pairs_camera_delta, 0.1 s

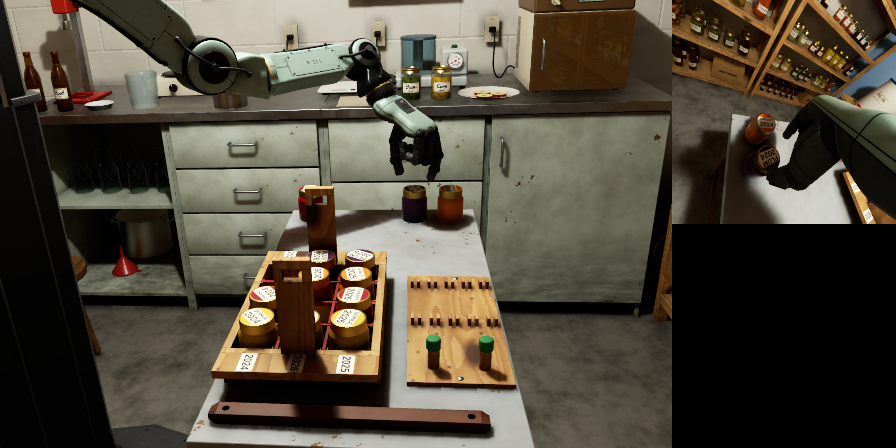R 170 -115 1343, 5 92 38, 79 20 -58, 37, tips 20 17 148, 19 95 150, 8 52 89, -13 49 79. Base. Camera 531, -5 -92 -38

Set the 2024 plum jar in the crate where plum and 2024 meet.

position x=+1 y=+3 z=+6 rotation rx=+0.2 ry=+1.0 rz=+0.0 grip=+1 thumb thumb_x=+0 thumb_y=+0 thumb_z=+0 index index_x=+0 index_y=-1 index_z=+0 middle middle_x=+0 middle_y=+0 middle_z=+0 ring ring_x=+0 ring_y=+0 ring_z=+0 | base forward=+0 left=+0 turn_left=+0.0
